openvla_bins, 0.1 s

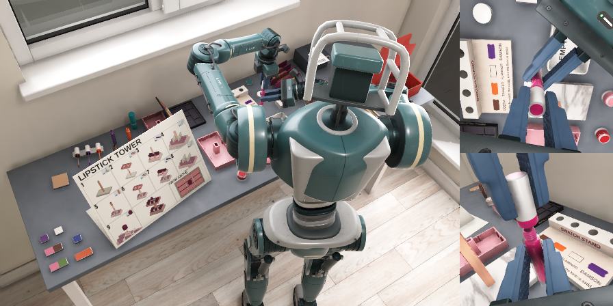R 131 -221 1714, -96 12 24, 5 -80 60, 16. L 131 -263 1663, -3 62 79, 37 74 -56, 16. Base. Camera 1366, 2 -60 -80

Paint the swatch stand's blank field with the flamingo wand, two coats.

128 128 128 128 128 128 1 128 128 128 128 128 128 0 128 128 128
